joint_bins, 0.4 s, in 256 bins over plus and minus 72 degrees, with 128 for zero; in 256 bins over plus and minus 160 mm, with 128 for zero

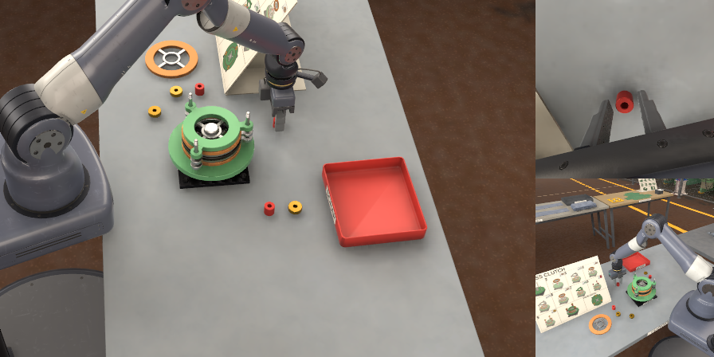R joints -7 62 70 0 48 25, 597 63 824, 1 0 -100, -30 -95 0, 35. Torso joints 541. Base. Camera -95 -1137 2277, 31 56 -77, 90 -44 5

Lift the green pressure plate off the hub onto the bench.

128 114 131 128 139 128 80 128 128 128 128
